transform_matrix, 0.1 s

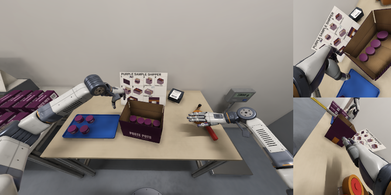R 463 -353 126, 8 27 -96, 28 92 28, 28, tips 56 104 75, 27 143 97, 4 150 106, -17 144 98, -39 120 88. L 566 171 243, 3 9 -99, -86 52 2, 51, tips 15 -2 124, 15 -92 126, 6 -44 74, -10 -40 66, -21 -39 60. Base. Head 0 43. Camera 133 -1 688, 73 0 -68, 0 -100 0
right matrix: -0.957 0.278 0.079 0.463 0.289 0.919 0.270 -0.353 0.002 0.281 -0.960 0.126; gripper: 0.028; thumb: 0.056 0.104 0.075; index: 0.027 0.143 0.097; middle: 0.004 0.150 0.106; ring: -0.017 0.144 0.098; little: -0.039 0.120 0.088
left matrix: -0.516 -0.856 0.034 0.566 -0.851 0.517 0.094 0.171 -0.098 0.020 -0.995 0.243; gripper: 0.051; thumb: 0.015 -0.002 0.124; index: 0.015 -0.092 0.126; middle: 0.006 -0.044 0.074; ring: -0.010 -0.040 0.066; little: -0.021 -0.039 0.060
base: 0.000 0.000 0.000
head: 0.000 0.749

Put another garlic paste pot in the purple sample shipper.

right matrix: -0.957 0.277 0.079 0.463 0.288 0.919 0.268 -0.353 0.002 0.279 -0.960 0.126; index: 0.026 0.143 0.097; middle: 0.005 0.154 0.101; little: -0.040 0.123 0.085
left matrix: -0.511 -0.859 -0.028 0.560 -0.859 0.511 -0.002 0.236 0.016 0.023 -1.000 0.221; thumb: 0.015 -0.001 0.124
head: 0.002 0.749
